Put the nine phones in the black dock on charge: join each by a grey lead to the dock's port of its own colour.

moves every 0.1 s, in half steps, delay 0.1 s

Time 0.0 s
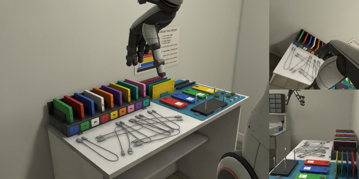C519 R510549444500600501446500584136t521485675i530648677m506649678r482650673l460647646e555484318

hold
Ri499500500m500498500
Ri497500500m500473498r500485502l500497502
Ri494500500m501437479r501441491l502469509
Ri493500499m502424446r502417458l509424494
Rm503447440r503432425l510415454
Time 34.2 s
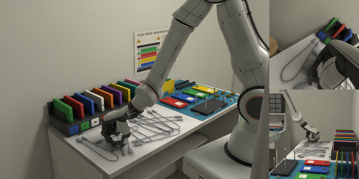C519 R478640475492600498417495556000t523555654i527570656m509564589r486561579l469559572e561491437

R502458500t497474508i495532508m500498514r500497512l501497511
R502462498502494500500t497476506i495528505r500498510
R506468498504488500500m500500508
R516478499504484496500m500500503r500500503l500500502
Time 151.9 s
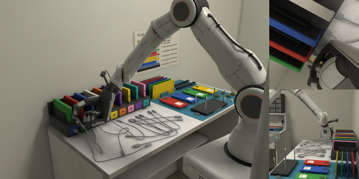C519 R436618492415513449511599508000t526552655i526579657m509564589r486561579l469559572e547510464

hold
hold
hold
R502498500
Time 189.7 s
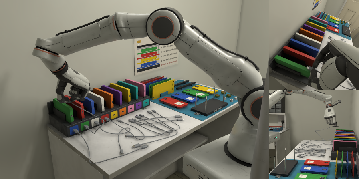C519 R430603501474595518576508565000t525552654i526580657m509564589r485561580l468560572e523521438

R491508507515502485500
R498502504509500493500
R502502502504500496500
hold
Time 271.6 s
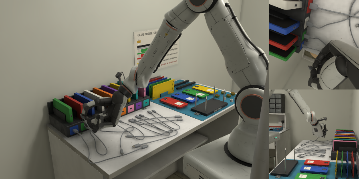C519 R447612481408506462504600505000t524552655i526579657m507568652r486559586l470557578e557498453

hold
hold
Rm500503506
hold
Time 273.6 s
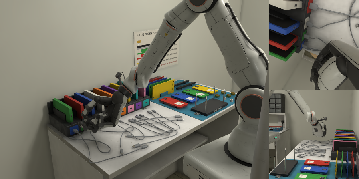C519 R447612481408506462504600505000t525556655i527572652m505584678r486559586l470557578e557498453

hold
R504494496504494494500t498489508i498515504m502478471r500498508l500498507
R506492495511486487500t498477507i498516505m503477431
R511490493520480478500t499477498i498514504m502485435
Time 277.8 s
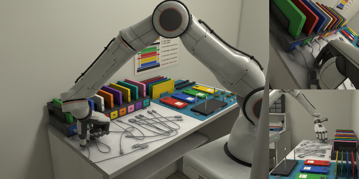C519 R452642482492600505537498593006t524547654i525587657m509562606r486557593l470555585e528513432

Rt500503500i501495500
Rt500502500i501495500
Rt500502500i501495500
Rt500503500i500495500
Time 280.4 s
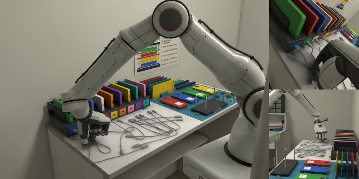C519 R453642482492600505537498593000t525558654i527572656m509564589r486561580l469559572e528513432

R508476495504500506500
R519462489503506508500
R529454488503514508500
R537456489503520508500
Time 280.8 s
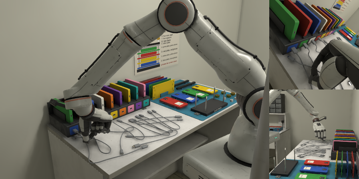C519 R455637481488599507540498592000t525558654i527572656m509564589r486561580l469559572e531509431

R539462489504522506500
R537472493502522502500
R530482498502518500500
R520494502500510500500
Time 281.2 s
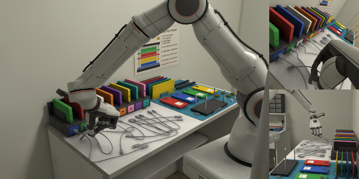C519 R462630479485598512554498584000t525558654i527572656m509564589r486561580l469559572e537503429

R508498501500504500500
hold
R502498498
hold
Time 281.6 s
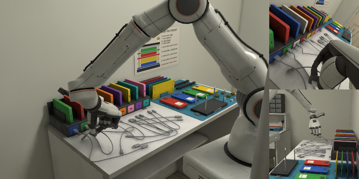C519 R464629480485598512556498582000t525558654i527572656m509564589r486561580l469559572e538503429

hold
hold
hold
R496476500502502502500
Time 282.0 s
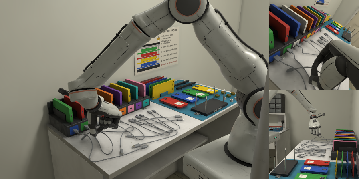C519 R464629479485598512556498583000t525558654i527572656m509564589r486561580l469559572e538503429

R494454502504506506500
R500444504505512508500
R513454507505516506500
R523470514504522504500
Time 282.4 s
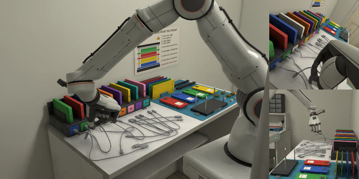C519 R463621480482597516562498579000t525558654i527572656m509564589r486561580l469559572e541501428

R532488521502526500500
R534508525498526498500
R528522524494522496500
R519532518493516493500
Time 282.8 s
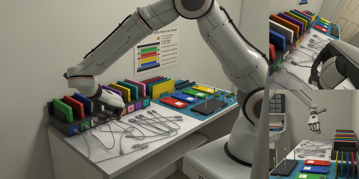C519 R469620485485597519575499566000t525558654i527572656m509564589r486561580l469559572e542500430

R511534509495508494500
R506522502496502496500
hold
R502496498500500500500
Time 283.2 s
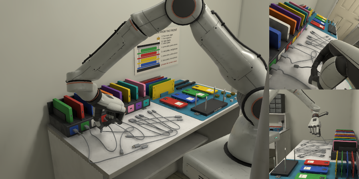C519 R471626487490598516578498562000t525558654i527572656m509564589r486561580l469559572e537504433

hold
hold
R502498500
hold
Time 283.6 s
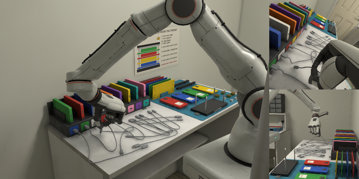C519 R471626486490598516578498562000t525558654i527572656m509564589r486561580l469559572e537504433

hold
R504518498496500500500
R506538495494502498500
R509550493492502495500
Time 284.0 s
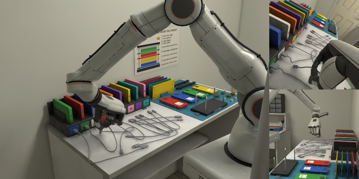C519 R472628486491599514578498562000t525558654i527572656m509564589r486561580l469559572e536505433

R509548491492502495500
R511544491494502496500
R509538493494502496500
R506528495
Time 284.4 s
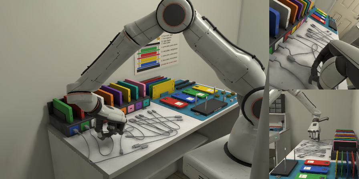C519 R473639484495599510579498561000t525558654i527572656m509564589r486561580l469559572e531510435

R504516498
R502506500
R502500500
hold
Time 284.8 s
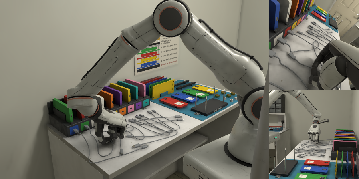C519 R473643484496600509580498561000t525558654i527572656m509564589r486561580l469559572e529512435

hold
hold
Ri506475481
Rt503520488i504482487m500500503r500499502l501499502
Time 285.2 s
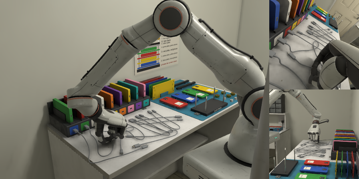C519 R474643484496600509580498561000t525558654i527572656m509564589r486561580l469559572e529512435

Rt501503496i501500496m500498510r500496505l501497507
Rt499490500i498513500m500498508r500497511
Rt499486502i497516501m500499511r500499507l501498509
Rt499485503i497515502r500500504
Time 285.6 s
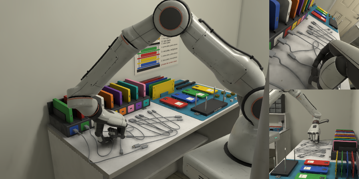C519 R474643484496600509580498561000t524553653i526580655m509562598r486557588l469556579e529512435

Rt500494501i499506501m500500506r500500503l501499503
Ri500500501l500500502
Rt500502500i500498500r500500503
Rr500500502
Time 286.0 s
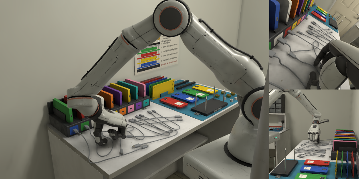C519 R474643484496600509580498561010t524544655i525590657m509561605r486557592l469555584e529512435

hold
R502492500
R502486500
R497482508500498502500
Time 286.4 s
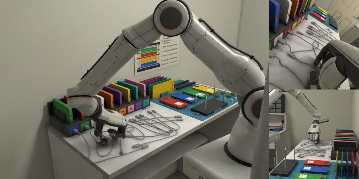C519 R473642484496600509580498561009t524545655i525589657m509561605r486557593l469556585e529512435

R490480519500496504500
R479482532498496506500
R470490544495494508500
R468498546493494507500
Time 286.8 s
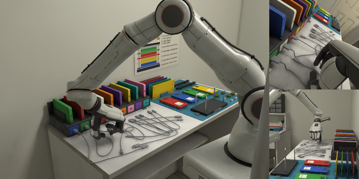C519 R470638489492599507578502563009t524545655i525589657m509561605r486557593l469556585e531511437

R471502542493496507500
R482502527498498506500
R497500510
hold
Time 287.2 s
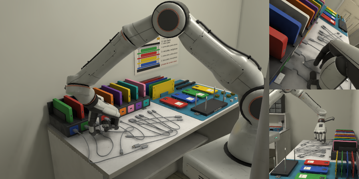C519 R464639496488599503576507565009t524545655i525589657m509561605r486557593l469556585e530514441

hold
R504508504498498504500
R503516510495496508500
R503516510495498508500
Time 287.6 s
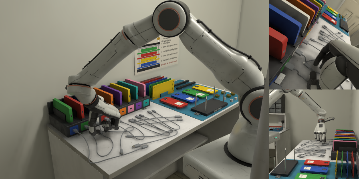C519 R464640497486599502575509565009t524545655i525589657m509561605r486557593l469556585e530514442

R499508510
R495504514
R495502518502504498500
R495500514504506494500i500499500
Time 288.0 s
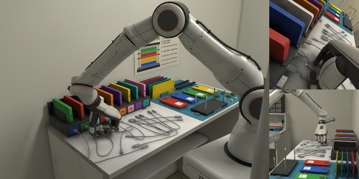C519 R463642500484599501575512565009t524545655i525589657m509561605r486557593l469556585e530514444

R495502508507506491500
R496502502511506489500
R498502498511506487500
hold
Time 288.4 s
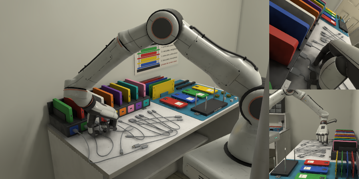C519 R462643502492599507579502562008t524545655i525588657m509561605r486557593l469556585e526520444

hold
R502500500502500500500t501499500
hold
hold
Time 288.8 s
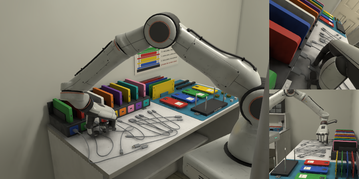C519 R462643502494599510579499561008t524546654i525588657m509561605r486557593l469556585e524522444

hold
Rt500502500i500497500
R500502498500500498500t500504500i501495500
R496504496498502494500
Rt500503500i501495500
Rt500502501i500495501
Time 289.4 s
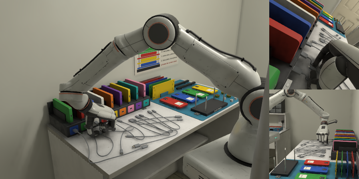C519 R462643501496599510579497561003t525549654i526584656m509561605r486557593l469556585e523524444

hold
R504504500t500498500i499500500
Rt500502499i500497499m499500499r500500499l501500499
Rt501504499i501495498m500500496r500500496l501501496
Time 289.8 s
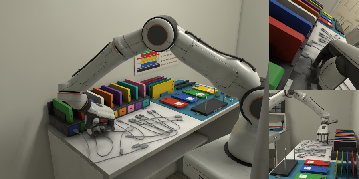C519 R461643501497600509580497561000t524550654i526580657m509561605r486557593l469556585e522524444

R502504498t501506499i501494498m500500495
Rm500500495r500500496l501501496
Rm500500495r500500496l501501497
Ri501495498m500500496r500500496l501501497
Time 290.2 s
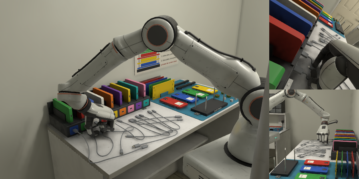C519 R461643501497600509580497561000t524551654i526579656m509562600r486557589l470557581e522524444

Rm500500496r500501496l500501497
R504500498m500500496r499501496l500500497
R504498498m500500496r499501496l500501497
R506494496t501505498i501494498m500500496r499501496l500501497
